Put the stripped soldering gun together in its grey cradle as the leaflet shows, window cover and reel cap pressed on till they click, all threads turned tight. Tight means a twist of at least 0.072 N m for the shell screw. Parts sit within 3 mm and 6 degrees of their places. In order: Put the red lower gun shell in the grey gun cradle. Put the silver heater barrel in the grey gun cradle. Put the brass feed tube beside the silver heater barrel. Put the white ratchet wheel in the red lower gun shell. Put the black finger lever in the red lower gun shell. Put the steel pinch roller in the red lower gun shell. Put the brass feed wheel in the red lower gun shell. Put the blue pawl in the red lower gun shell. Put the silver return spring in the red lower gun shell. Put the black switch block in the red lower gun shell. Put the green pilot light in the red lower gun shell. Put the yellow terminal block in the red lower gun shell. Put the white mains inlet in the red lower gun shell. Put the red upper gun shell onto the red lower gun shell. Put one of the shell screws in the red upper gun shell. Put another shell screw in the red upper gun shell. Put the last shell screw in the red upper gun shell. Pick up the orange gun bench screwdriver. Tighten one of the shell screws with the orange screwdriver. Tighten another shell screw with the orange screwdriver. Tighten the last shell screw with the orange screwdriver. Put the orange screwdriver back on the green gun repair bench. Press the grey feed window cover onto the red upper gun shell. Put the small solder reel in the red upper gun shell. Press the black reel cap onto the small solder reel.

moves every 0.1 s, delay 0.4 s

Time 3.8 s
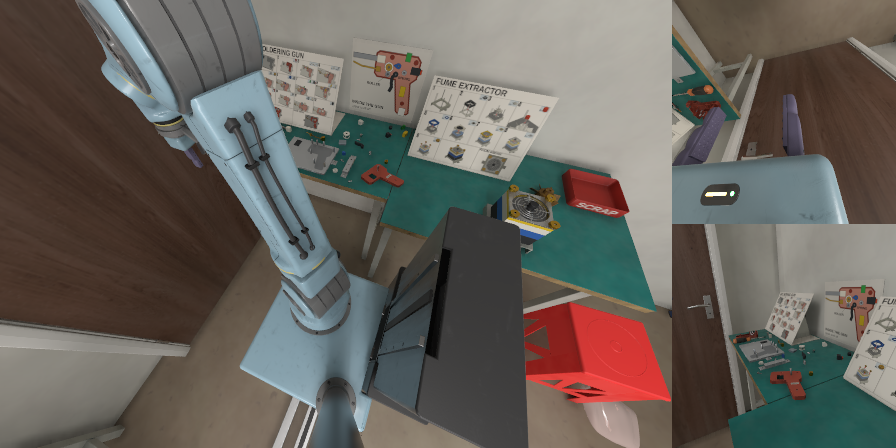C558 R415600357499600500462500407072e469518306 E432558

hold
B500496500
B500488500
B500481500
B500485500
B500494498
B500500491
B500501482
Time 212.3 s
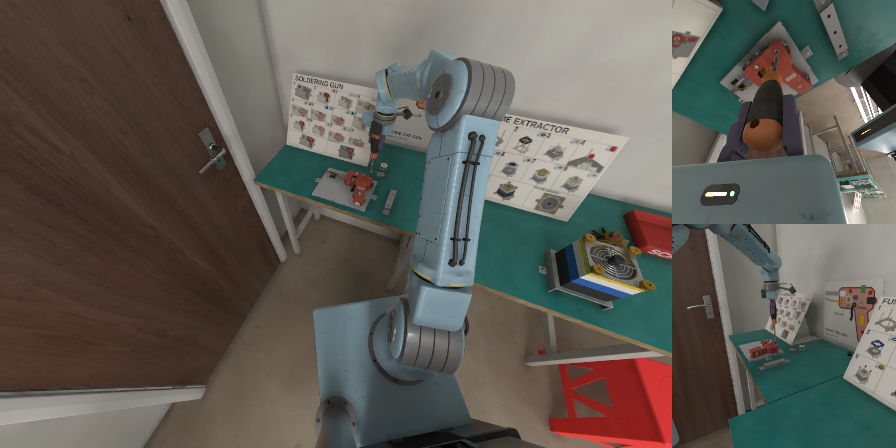C555 R536621416500600502551502414033e549545340 E491555

R493502502500553500500
R493502504500554500500
R494502505500555500500
R495502506500555500500
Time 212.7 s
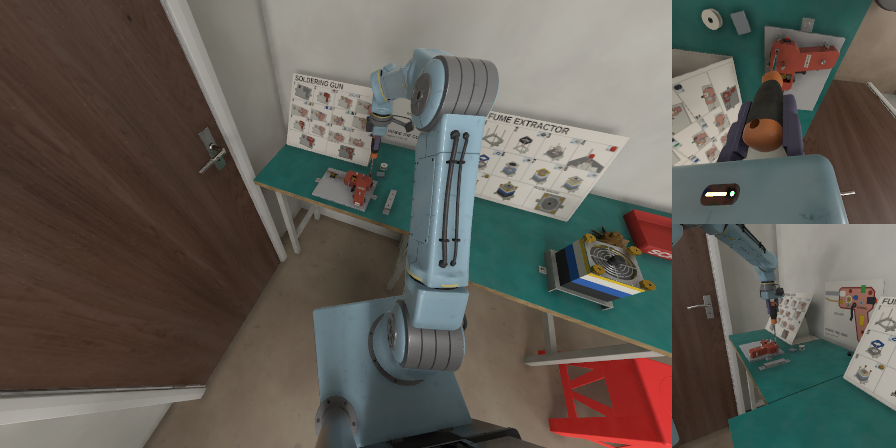C555 R533621416500600502474502403033e542544339 E491555

R497502507500556500500
R498502508500557500500
R500502509500560500500
R501502509500559500500
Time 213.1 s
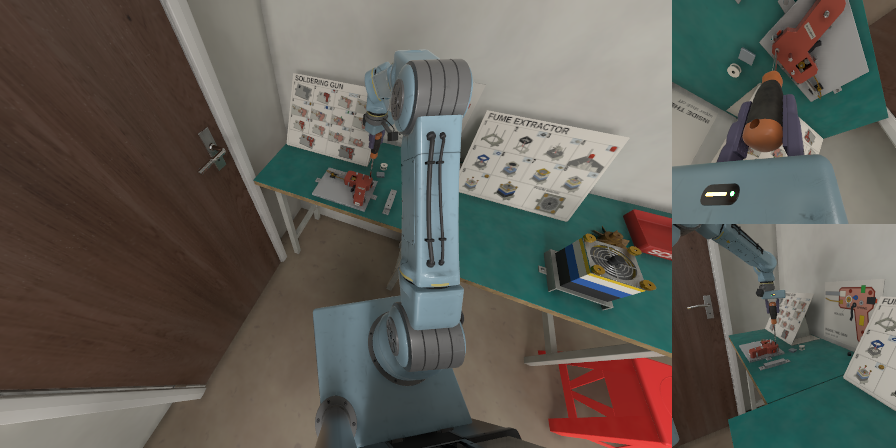C555 R531621418501600502411502454033e534545340 E491555

R503502508500559500500
R505502507500558500500
R507502505500560500500
R508502504500560500500
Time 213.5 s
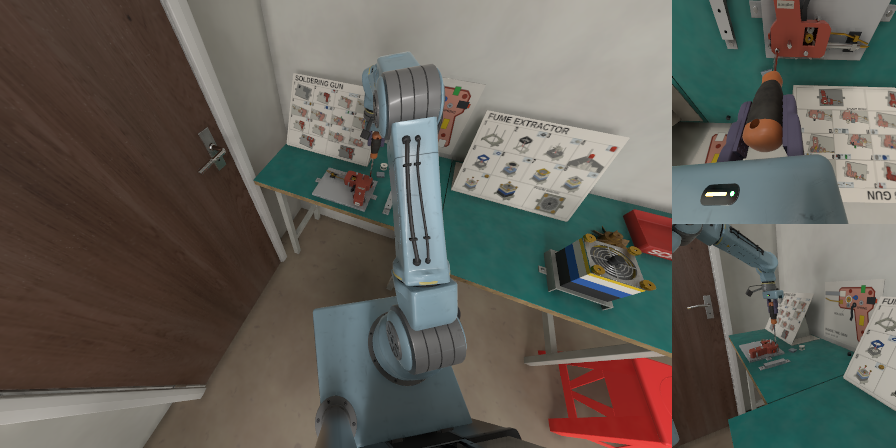C555 R531621421501600501408501539033e527549343 E491555

R508502502500558500500
R508502500500559500500
R508502498500560500500
R507502497500559500500
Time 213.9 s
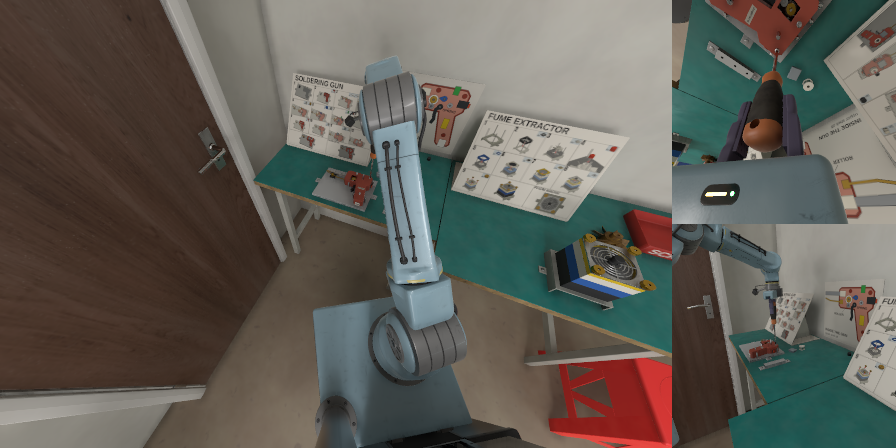C555 R533621424500600500470500596033e522553346 E491555

R506502496499558500500
R505502494500559500500
R504502492500560500500
R502502492500559500500
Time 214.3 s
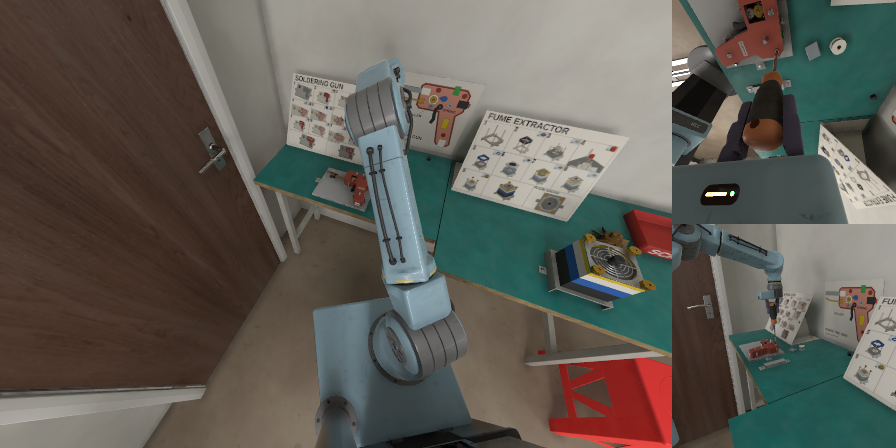C555 R537621423499600500555500583033e517556346 E491555

R500502492499559500500
R498502492500557500500
R498502494500537500500
R499502498500513500500
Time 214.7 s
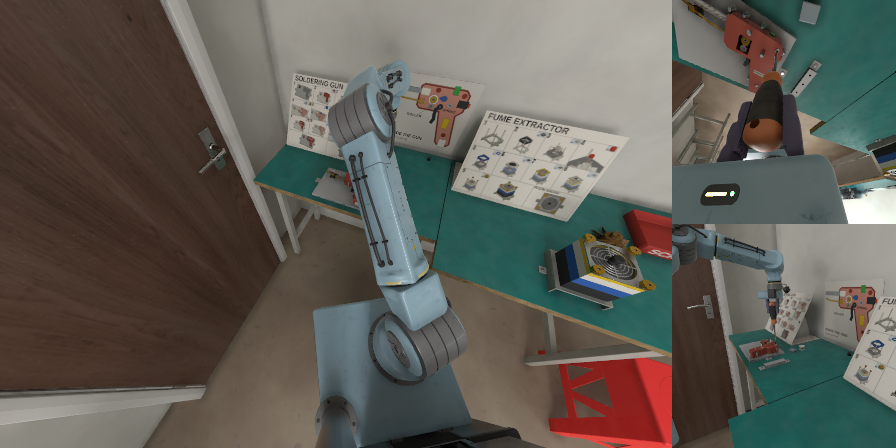C555 R538621420498600501599502510033e509559346 E491555

hold
hold
R500499500499498500500
R500496501499493500500
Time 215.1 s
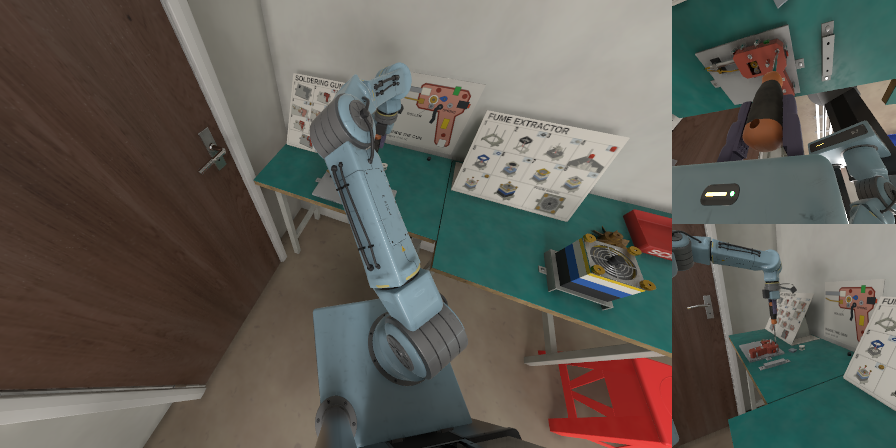C555 R538621418498600502590502456033e503562345 E491555

R501496503499479500500
R502497505500465501500
R501498507500453501500
R499499507500447500500
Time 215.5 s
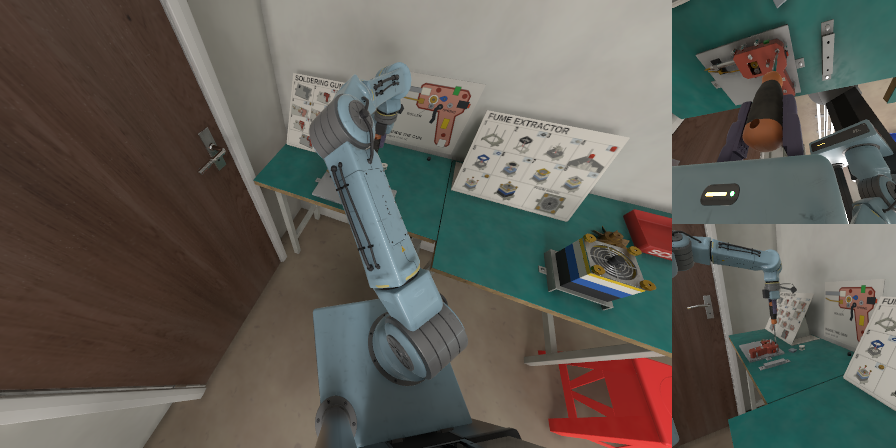C555 R538621418499600501592502460033e504561345 E491555

R498500507500445500500
R497500507500444500500
R495499506500444501500
R493500505500444500500
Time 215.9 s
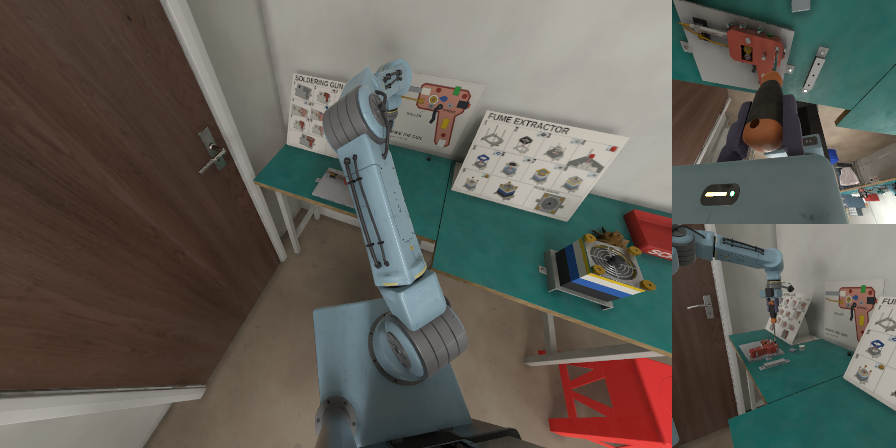C555 R538620421498600500597501523033e511557346 E491555

R493500503500444500500
R493499502500446500500
R493499500500445500500
R492500498499445500500
